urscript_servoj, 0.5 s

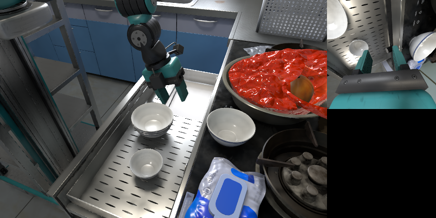R joints -6 56 113 3 -13 -84, 708 -64 857, 41 0 -91, 91 0 41, 53. Torso joints 763. Camera 859 -506 1229, -29 68 -67, 93 36 -3
servoj([-0.1000, 0.9810, 1.9782, 0.0450, -0.2334, -1.4681])
rq_move(112)
set_torso([0.763])

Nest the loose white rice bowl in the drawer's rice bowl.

servoj([0.0369, 0.9950, 1.6226, -0.0154, 0.1633, -1.6010])
